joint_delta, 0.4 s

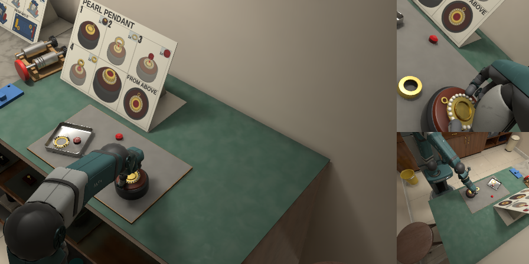R joints -24 3 119 20 12, 502 222 55, -3 13 -99, 97 25 0, 28, tips 17 18 108, 16 77 108, 6 45 63. Torso joints 474. Camera -124 -513 1164, 56 44 -70, 63 -78 1

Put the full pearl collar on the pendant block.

R499502501498501499t500499501i500501500m500500500
